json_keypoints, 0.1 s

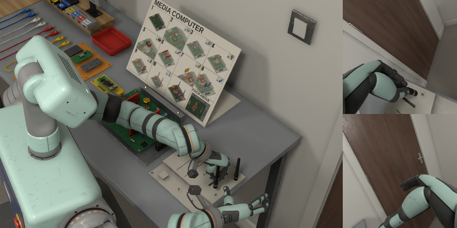R 440 -178 257, 72 60 -34, 67 -74 11, 81, tips 13 -10 103, 18 89 104, 3 90 105. L 477 -9 103, 0 -1 -100, -97 26 0, 2, tips 14 -30 104, 18 -45 105, 3 -45 105. Base. Camera -85 -733 1306, 34 61 -72, 88 -48 1
{"right": {"points": [353.2, -250.4, 298.1, 406.1, -141.2, 251.2, 473.3, -215.1, 262.6], "thumb": [12.6, -10.3, 103.3], "index": [17.8, 89.0, 104.3], "middle": [3.4, 89.6, 105.3]}, "left": {"points": [476.5, -8.3, 223.1, 466.1, -6.4, 103.1, 487.2, -12.1, 103.1], "thumb": [13.6, -30.4, 103.7], "index": [17.9, -45.1, 105.1], "middle": [2.8, -44.6, 105.4]}, "base": [0.0, 0.0, 0.000]}

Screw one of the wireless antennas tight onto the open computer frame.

{"right": {"points": [353.1, -250.3, 298.1, 406.0, -141.1, 251.2, 473.2, -215.1, 262.6]}, "left": {"points": [477.6, 16.1, 262.6, 467.8, 16.9, 142.6, 487.5, 13.6, 142.6], "thumb": [12.6, -36.4, 101.7], "index": [16.9, -40.1, 103.1], "middle": [3.8, -40.6, 103.3]}}
